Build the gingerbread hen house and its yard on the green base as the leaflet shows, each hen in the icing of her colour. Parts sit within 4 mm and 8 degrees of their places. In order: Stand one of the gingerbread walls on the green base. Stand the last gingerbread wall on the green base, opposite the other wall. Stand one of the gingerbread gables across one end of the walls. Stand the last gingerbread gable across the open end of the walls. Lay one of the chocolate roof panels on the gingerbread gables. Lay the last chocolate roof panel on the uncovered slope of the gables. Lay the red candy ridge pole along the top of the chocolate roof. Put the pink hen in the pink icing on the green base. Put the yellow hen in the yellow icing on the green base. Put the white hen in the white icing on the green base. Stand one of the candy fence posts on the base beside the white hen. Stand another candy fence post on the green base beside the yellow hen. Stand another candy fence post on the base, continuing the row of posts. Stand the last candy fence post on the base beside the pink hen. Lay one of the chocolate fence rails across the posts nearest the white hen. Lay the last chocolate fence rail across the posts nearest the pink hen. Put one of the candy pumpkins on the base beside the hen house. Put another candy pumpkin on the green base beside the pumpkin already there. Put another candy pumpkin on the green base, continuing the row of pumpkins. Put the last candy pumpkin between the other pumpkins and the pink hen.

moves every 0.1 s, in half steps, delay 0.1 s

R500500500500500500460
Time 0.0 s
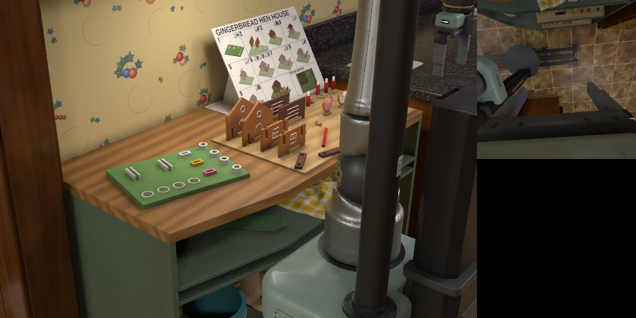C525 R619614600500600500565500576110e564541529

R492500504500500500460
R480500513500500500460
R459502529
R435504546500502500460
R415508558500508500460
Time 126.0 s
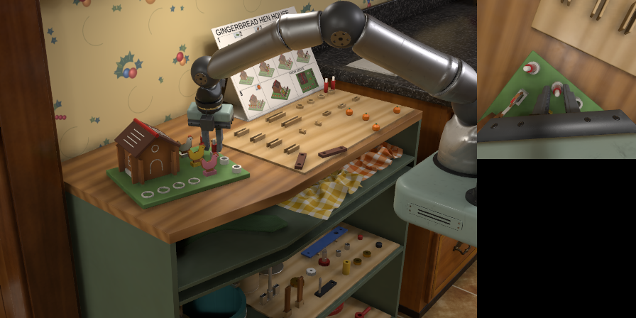C525 R484680642505598521598500480023e558586597

R521432529
R540444559
R558468585500500500507
R566484596
R566490596
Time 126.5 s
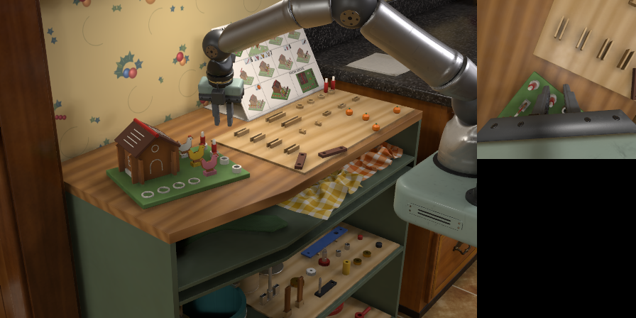C525 R494667657504598521598500480030e565575605

R564498596
R566502596
R566500596e515490544
R567500598e513494546
R566502596
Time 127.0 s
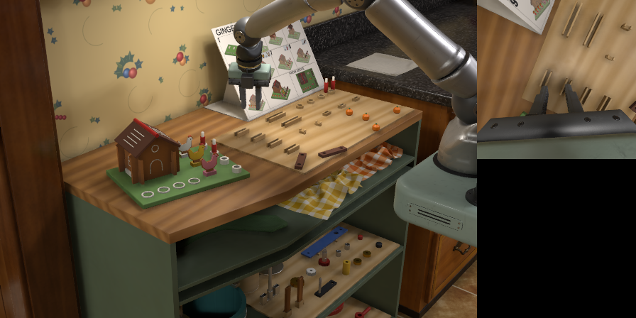C525 R513666684504598521598500480030e570570617

R566502596
R566502596
R564502596
R564502596
R566504596500498500500
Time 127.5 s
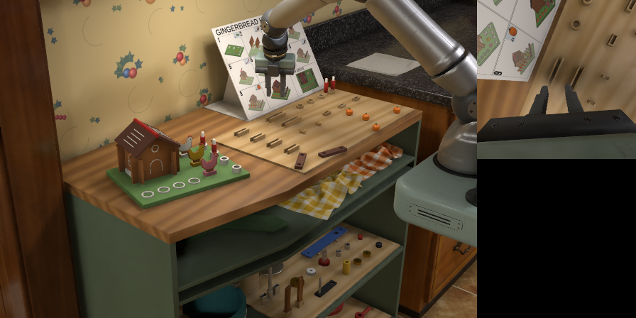C525 R531667711504598521598500480030e575570634

R566504596
R567502598
R566502596
R566502596
R564502596
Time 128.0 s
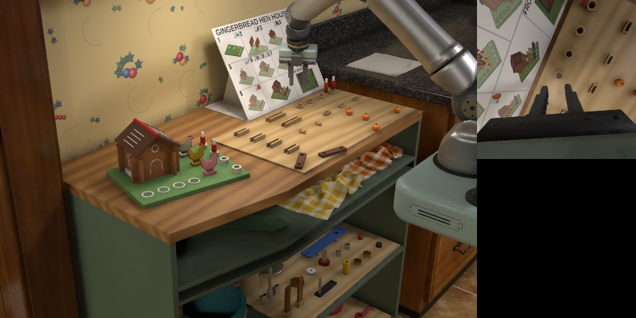C525 R550668738504598520598500481030e581575652

R566504596
R566506596
R562508592
R554510583
R544512567
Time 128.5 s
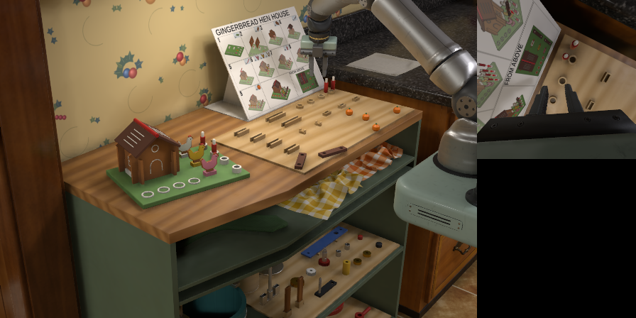C525 R567669765504598520598500481030e590587671

R529512543
R517512524
R508508508
hold
hold
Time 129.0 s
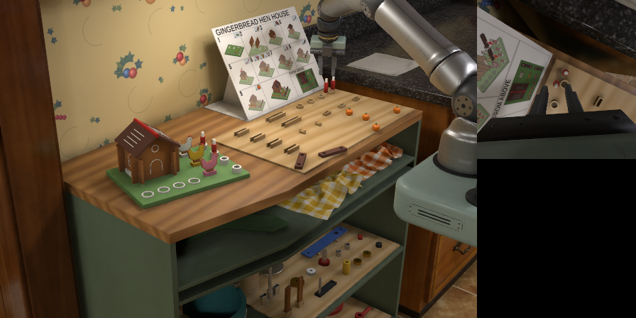C525 R574672773504598520598500481030e593591676

hold
R498506504
R498512508
R498526506
R500536502
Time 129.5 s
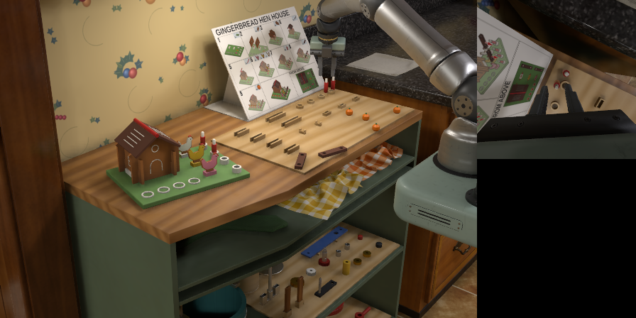C525 R573674774504598521598500481030e593594678

R500538500
R500536500
R500528500
R500516500
R500506498
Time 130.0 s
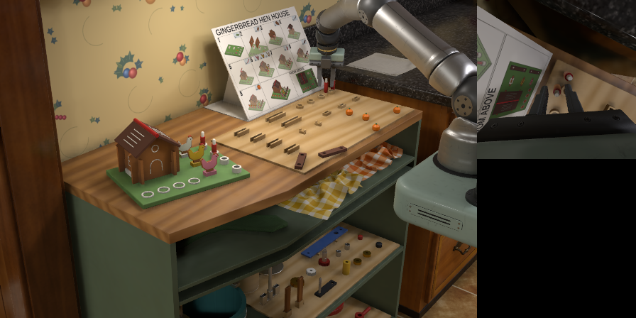C525 R573683774504598521598500481030e592597679

hold
R500500500
R500500500500500500478
hold
hold
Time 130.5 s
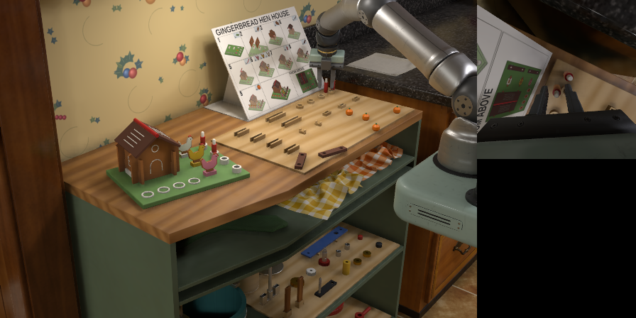C525 R573684774504598521598500481013e592597679

hold
R500498500
R500488500
R500476500500500500504e496494494
R500466500
R500464500
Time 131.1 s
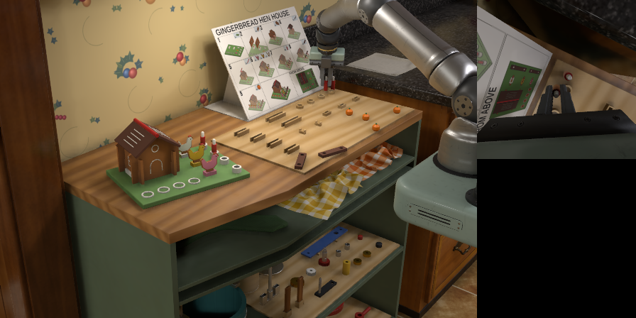C525 R573680774504598521598500481013e591595678

R500478500
R500494500
hold
hold
hold
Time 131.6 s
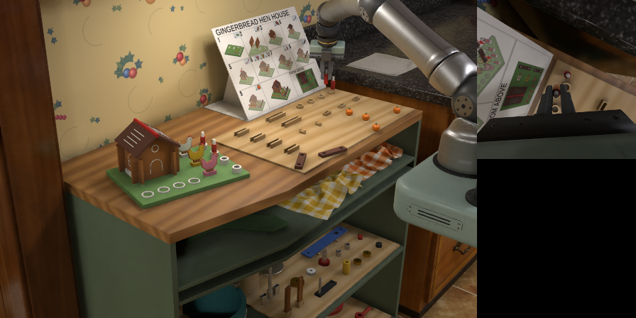C525 R573676774504598521598500481013e592594677

hold
R494494488
R483488472
R467486447
R454490421
R443492403
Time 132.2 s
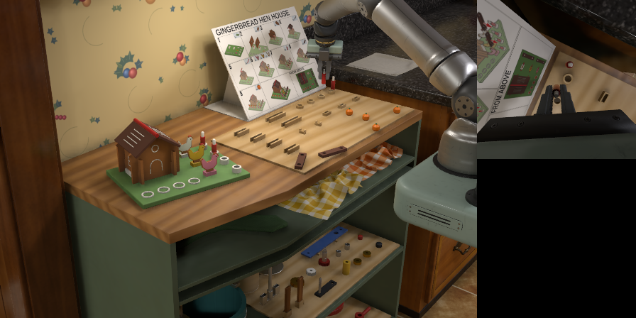C525 R568674765504598521598500481013e587586668

R441494397
R439498394
R437500394
R437500394
R439500394
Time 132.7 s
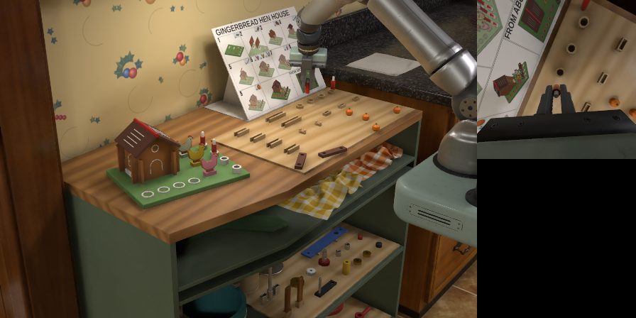C525 R551673736504598521598500481013e579574647

R439500394
R437500394
R437500394e476488427
R437500396
R437500394500502500500
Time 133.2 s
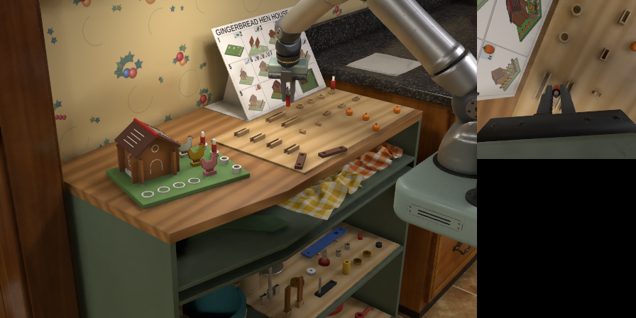C525 R534673707504598521598500481013e574569627

R439500394
R439500394
R437502396498500500500
R437500394
R437500394
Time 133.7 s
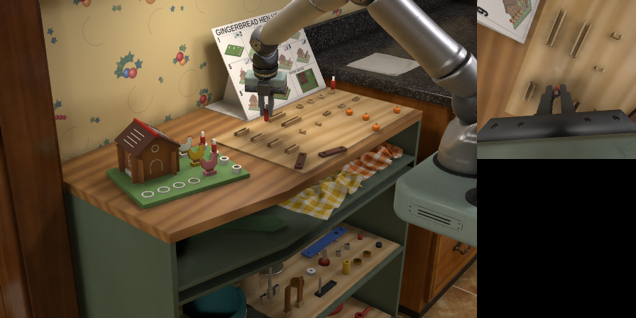C525 R516673677504598520598500480013e570569610

R439502396
R437502396
R439502394
R441506397
R450510409
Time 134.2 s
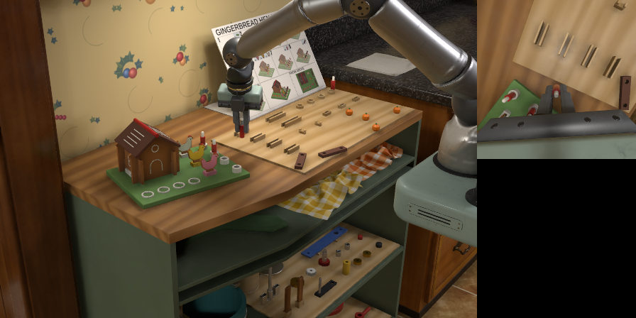C525 R499674647504598520598500480013e566574595

R460512427
R471512453
R483512474
R492506490
hold
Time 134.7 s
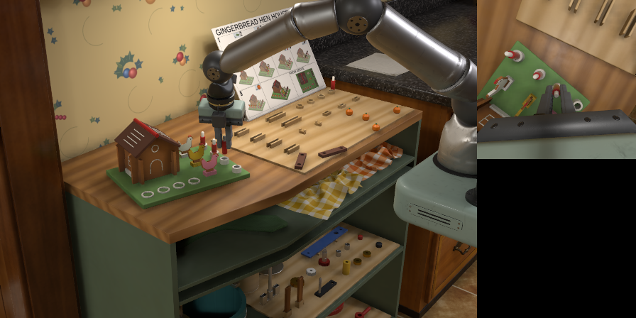C525 R491676633504598520598500480013e563579590

R500502500
hold
hold
R500502496
R502504492
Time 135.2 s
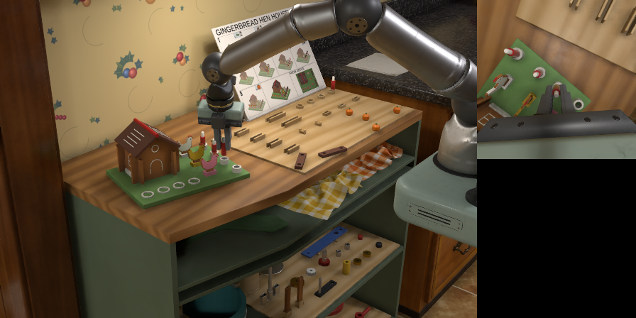C525 R491677633504598520598500480013e563579590

R502508494
R500508500
R500510500
R500510500
hold
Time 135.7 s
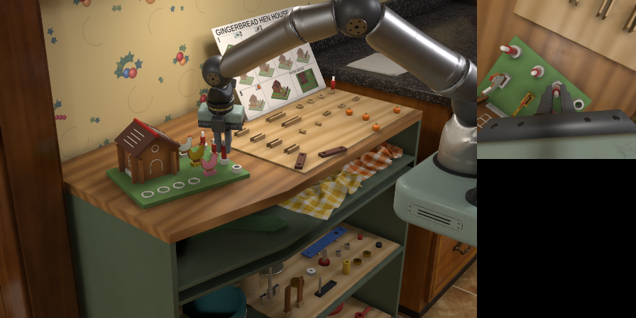C525 R491679632504598520598500480013e563580590

R500502500
hold
hold
R500504500
R500510500
R500512500
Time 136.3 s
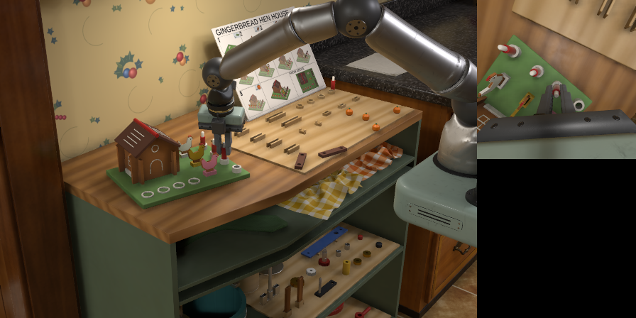C525 R491680632504598520598500480013e562581590

R500510500
R500506500
R500504500500502500510
hold
hold
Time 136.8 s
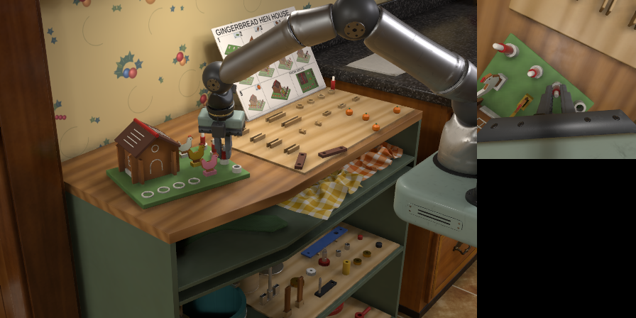C525 R491682632504598520598500479023e562581590

hold
R500498500
R500486500
R500468502
R506442512e518474500
R517426528
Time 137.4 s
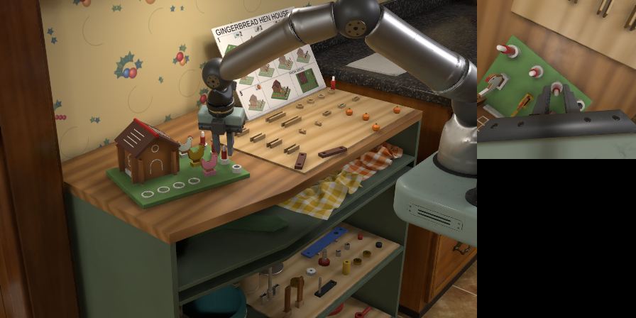C525 R491677632504598520598500480023e564578590

R535442557
R552468587500500500507
R561488600
R561498600
R561502600
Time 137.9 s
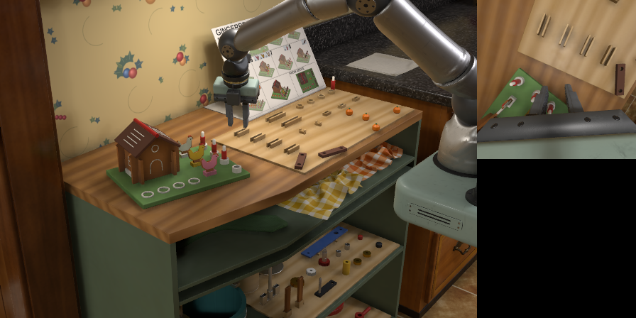C525 R503666652504598520598500480030e571568600

R563502600
R561500600
R561502600500498498500
R561502600
R561502600
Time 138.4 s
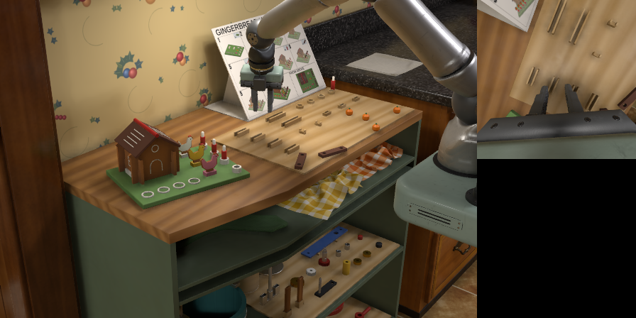C525 R521667680504598520598499481030e574565615

R561502600
R563502600
R561502600e509508554
R561502600
R561502600
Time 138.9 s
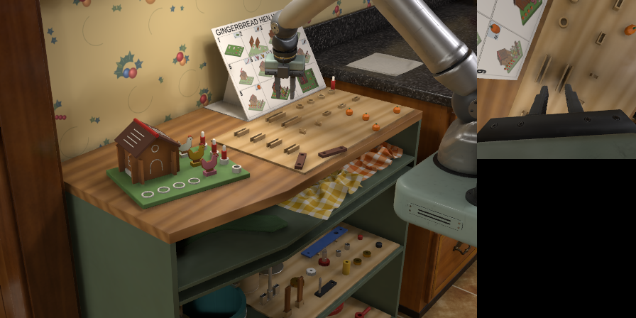C525 R538668709505598520598499481030e577567631

R563500600
R561502600
R561502600
R561502600502498502500
R561500600
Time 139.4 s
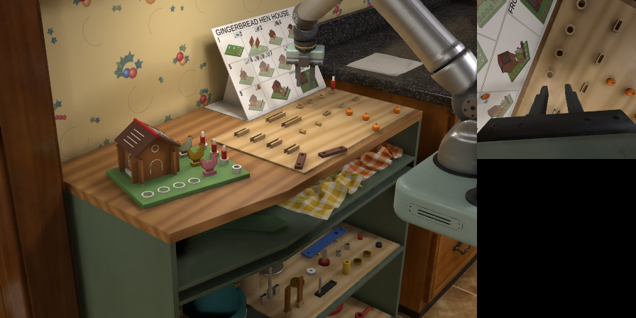C525 R555668737504598520598499481030e583573651

R563502600500500500500
R561504600
R561502600
R561502596
R550508585
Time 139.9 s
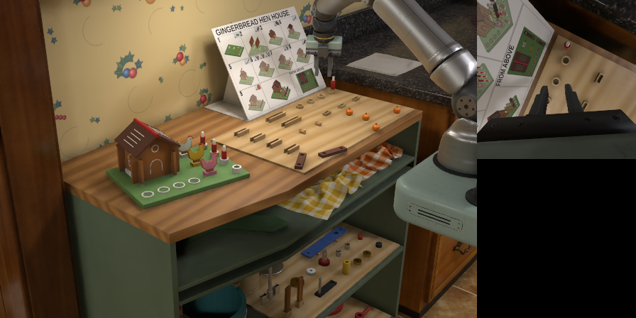C525 R572668765504598520598500481030e591585671

R540514569
R525516543
R515516522
R506510508
hold
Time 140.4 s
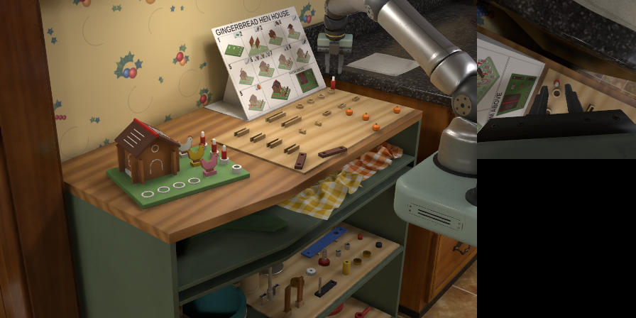C525 R580672778504598520598500481030e596594680

hold
hold
R498506502
R498514504
R498526504
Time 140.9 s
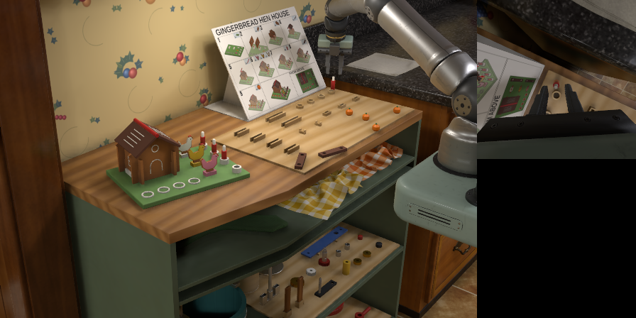C525 R580674779504598520598500481030e596595681

R498534502
R500538500
R500536500
R500524500
R500514500
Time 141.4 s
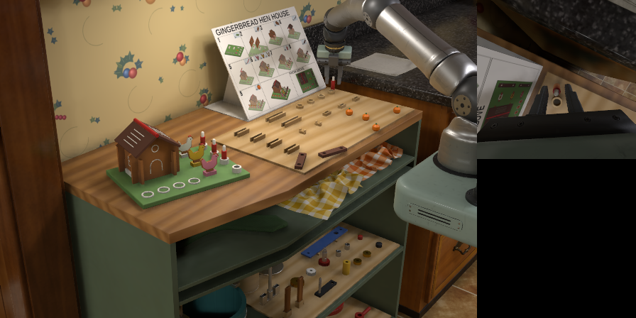C525 R580683779504598520598500481030e595599682

hold
hold
R500500500500500500478
hold
hold
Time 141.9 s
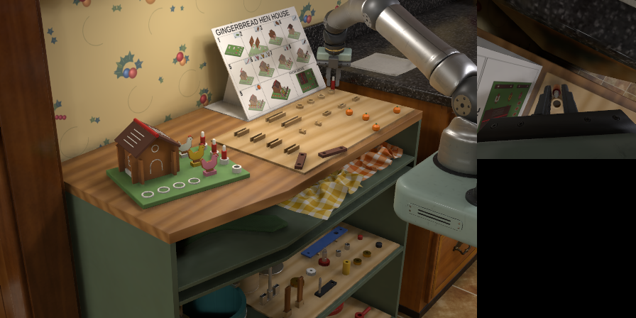C525 R580684779504598520598500481013e595600682

hold
R500498500
R500490500
R500482500
R500474500
R500472500
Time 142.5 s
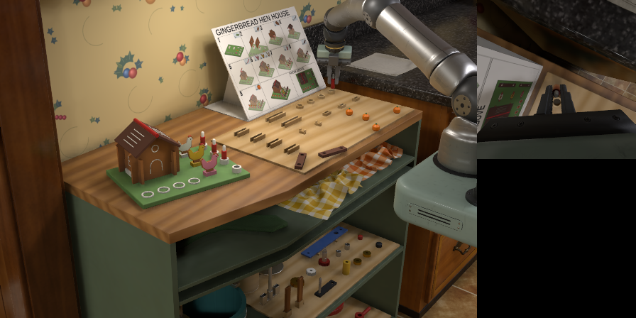C525 R580680779504598520598500481013e596598682

R500480500
hold
hold
hold
R494494488
R485488470e479472473
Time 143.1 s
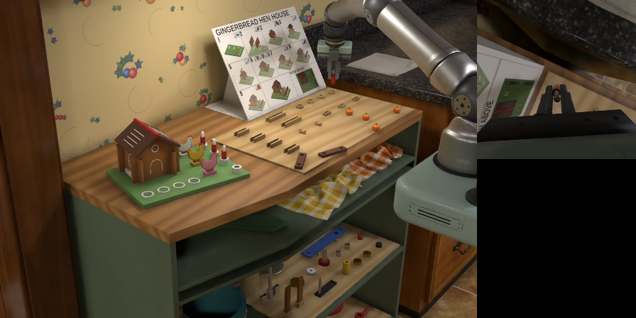C525 R580678779504598520598500481013e595596681

R471486443
R458490419
R449490401
R445494391
R443496389
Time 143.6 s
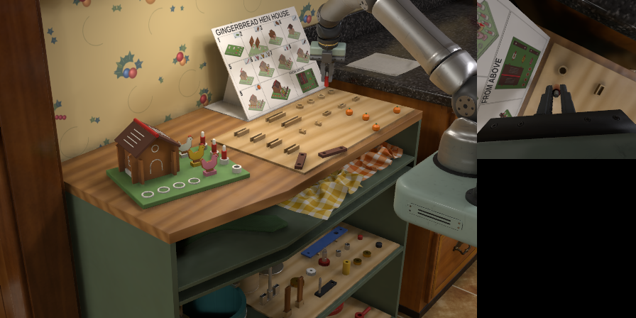C525 R569674758504598521598500481013e586580663

R443498389
R445498389
R445500389
R443500389
R443498391
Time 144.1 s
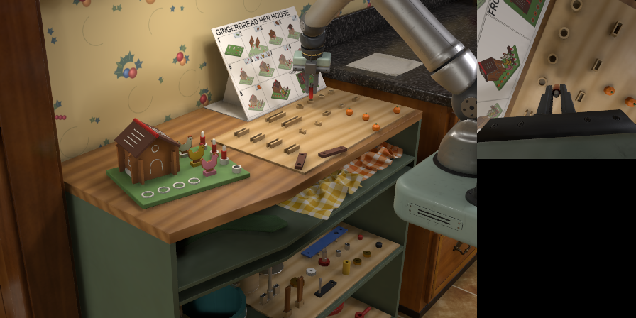C525 R553674727504598521598500481013e580569641

R445498391
R445500389
R443500389e484490422
R443498391
R443500389500502500500
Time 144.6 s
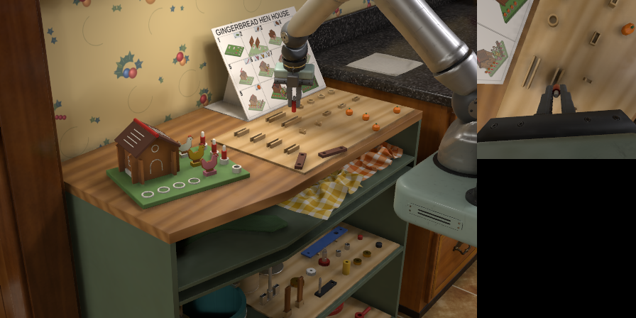C525 R538674697504598520598500481013e576565620

R445500389
R443498389
R443498391
R445500391
R445500391
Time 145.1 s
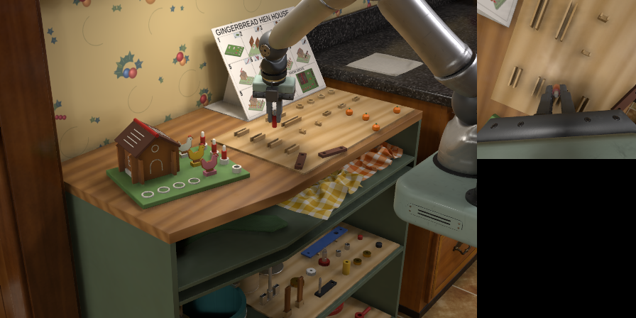C525 R522673666504598521598500480013e575565602

R443500389
R443502389
R443502391
R447504395
R454508407
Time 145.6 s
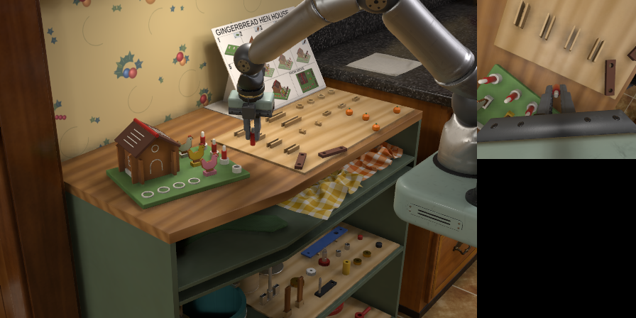C525 R506674635504598521598500480013e572569587

R462510425498500500500
R475512451
R485512472
R494508488
hold
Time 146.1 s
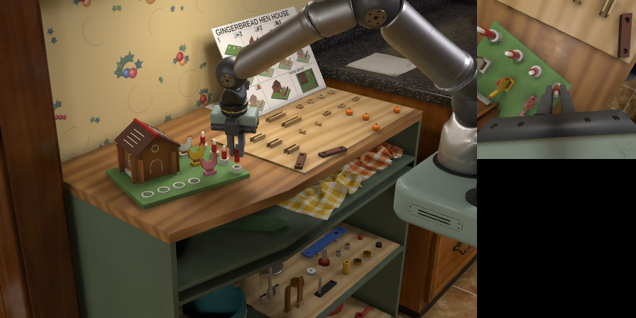C525 R499676620504598520598500480013e570574582

hold
hold
R500502496
R502504494
R502506494
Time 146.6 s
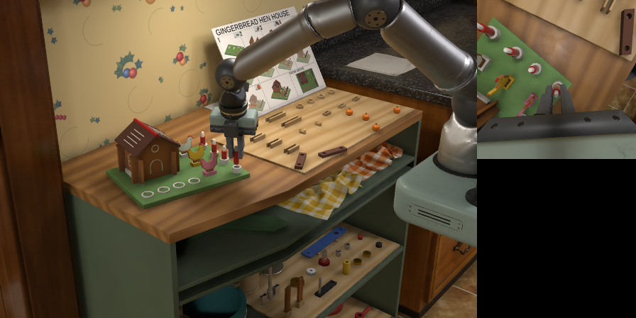C525 R499677619504598520598500480013e570574581

R500508498
R500510500
R500512500
hold
hold
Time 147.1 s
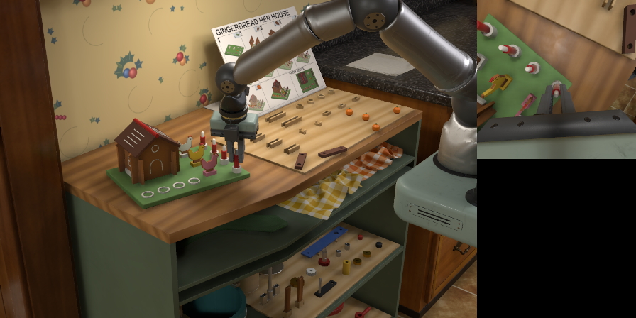C525 R499680619504598520598500480013e569575581

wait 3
R500504500
R500508500
R500512500
R500510500
R500506500
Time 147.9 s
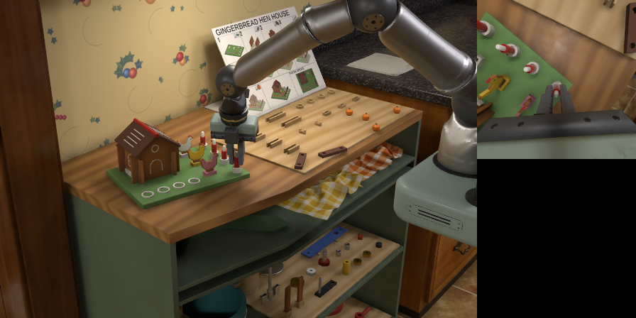C525 R499681619504598520598500480013e568576581

R500504500500500500510
hold
hold
hold
R500498500
R500486500
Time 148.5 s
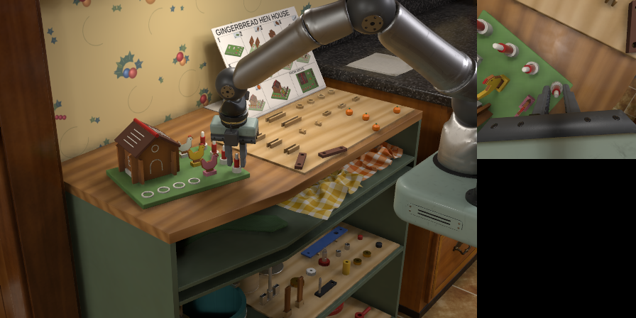C525 R499682619504598520598500480023e568576581

R500472502
R508448504
R524436509498500500500
R555458521494502502500e544450513
R581490534488502502511e549448525
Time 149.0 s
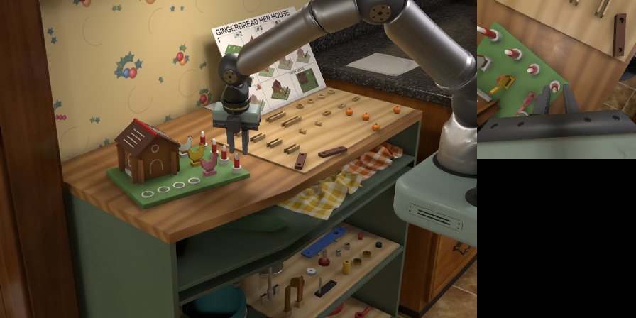C525 R503670621503598519598500480023e576567583

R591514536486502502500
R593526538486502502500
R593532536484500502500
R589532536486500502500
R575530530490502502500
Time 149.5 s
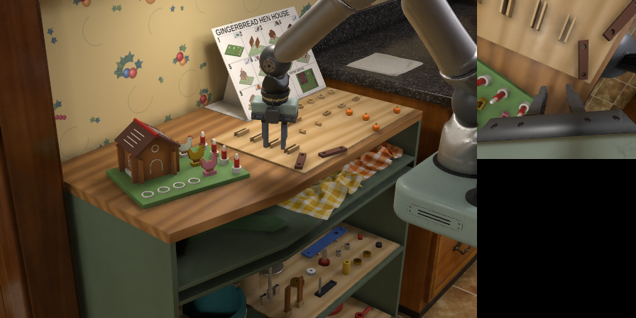C525 R528676631501600505598500479034e587556596

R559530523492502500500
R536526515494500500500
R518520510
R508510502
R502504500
